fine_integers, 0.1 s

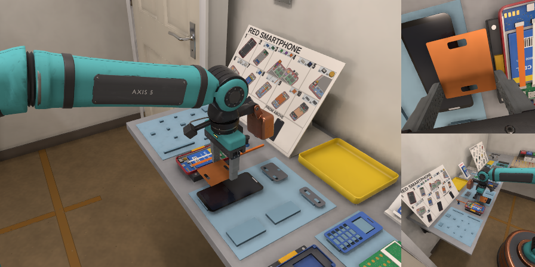R 651 -147 56, 5 -1 -100, 17 98 -1, 69. Camera 195 -589 594, 53 63 -57, 76 -65 0
65103,-14735,5643,2692,30828,-163,6938

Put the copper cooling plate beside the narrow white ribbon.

67332,-8559,5104,2706,30668,-197,6677
